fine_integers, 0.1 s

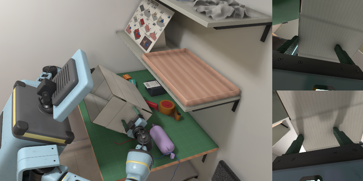R 540 -37 1029, 0 100 -1, -61 0 -79, 90. L 497 303 980, 1 -100 1, 61 1 79, 110. Base. Camera 149 -892 1861, 36 73 -58, 92 -39 7
53974,-3692,102900,-15142,5142,5078,8974,49725,30338,98026,14989,5217,-5113,10986,0,0,0

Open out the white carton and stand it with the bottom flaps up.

54326,-3404,103311,-14683,6709,6675,8982,49171,30040,99345,14606,6758,-6728,10976,2,-2,0
